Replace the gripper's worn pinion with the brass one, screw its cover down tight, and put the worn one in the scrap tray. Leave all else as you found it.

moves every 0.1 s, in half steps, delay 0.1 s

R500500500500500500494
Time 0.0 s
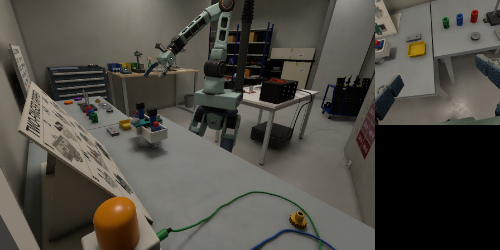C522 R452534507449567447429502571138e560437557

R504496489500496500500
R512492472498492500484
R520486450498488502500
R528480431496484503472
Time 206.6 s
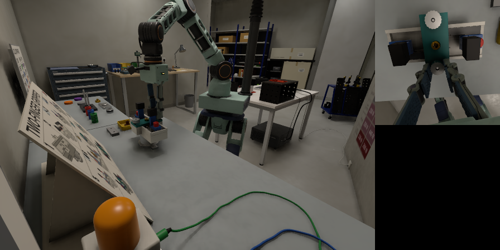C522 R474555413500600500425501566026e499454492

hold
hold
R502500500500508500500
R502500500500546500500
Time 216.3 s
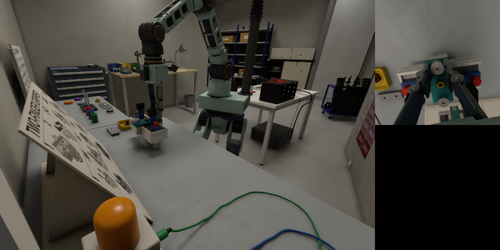C522 R474555413500600500561500421025e520447479

R502498502500538500500
R502498502500536500500
R502498502500536500500
R502498502500536498500
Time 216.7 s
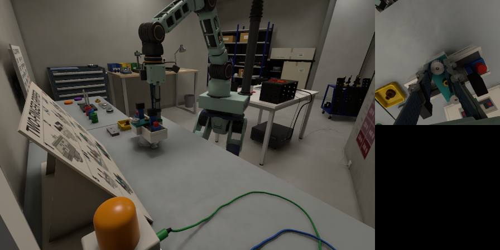C522 R474555413499600500536500407025e521447478

R502498502500536498500
R502498502500536500500
R502498502500536500500
R502498502500538500500
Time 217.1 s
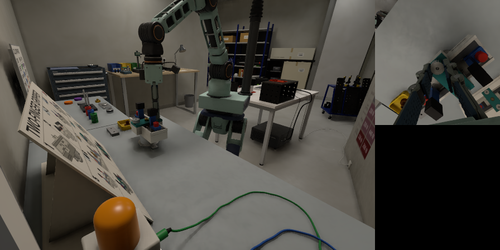C522 R474555413500600500513500401025e522447477

R502498502500538500500
R502498500500536500500
R502498500500536500500
R502498500500536500500
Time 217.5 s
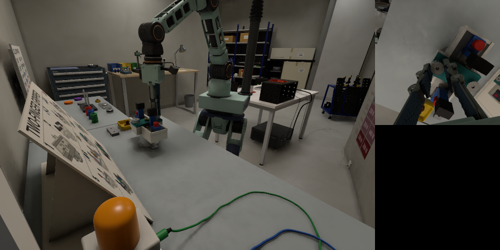C522 R474555413500600500482500402025e524447476

R502498500500528500500
R502498500500520500500
R500500500500494500500
hold
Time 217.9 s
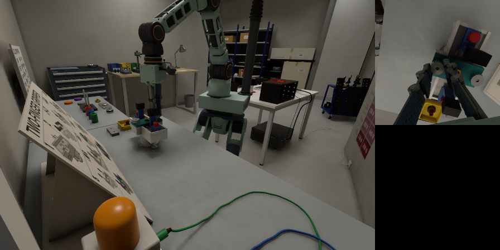C522 R474555413500600500471500404025e524447475

R500500500500492500500
hold
hold
R500500500500496500514
R500500500500498500513
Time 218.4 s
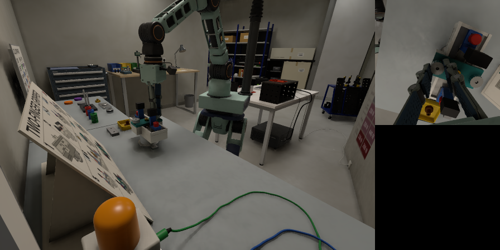C522 R474555413500600500474500404025e524447475

R500500500500498500500
hold
R500490500
R500468502
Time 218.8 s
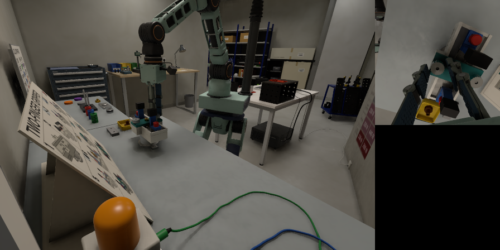C522 R474555413500600500474500403038e524446476

R505448507496500503510
R515436520489500508500
R526428534482500513524
R533428543477500518500
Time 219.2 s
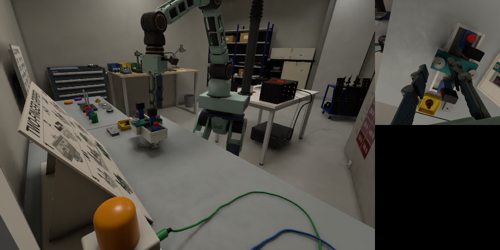C522 R476543416495600494475493403052e533439487

R536434547475500520517
R534440545475500518500
R528450538480500515511
R520464525487500510500
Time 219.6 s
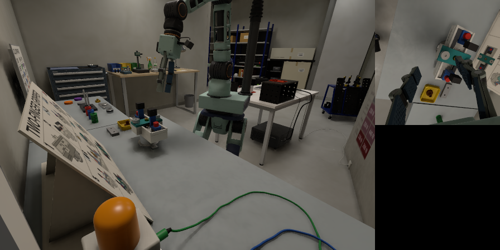C522 R484529426481595475477471407076e550433511

R512478514493500505500
R505490507
R500498500500500500500
hold
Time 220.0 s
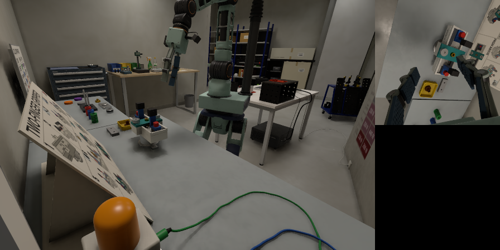C522 R486525429477593470479465409079e553433516

hold
hold
hold
hold
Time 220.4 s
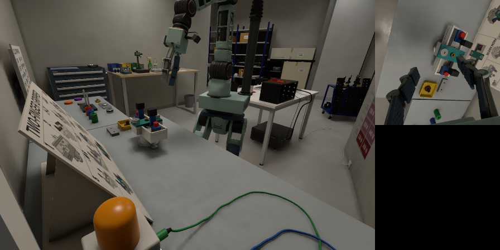C522 R486525429478593470479465409079e553433516

hold
hold
hold
hold
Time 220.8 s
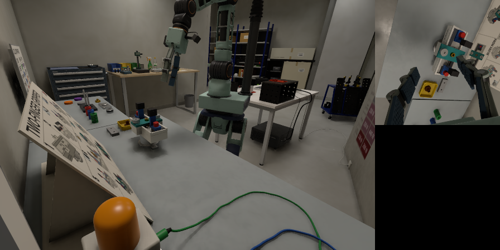C522 R486525429478593470479466409079e553433516

done
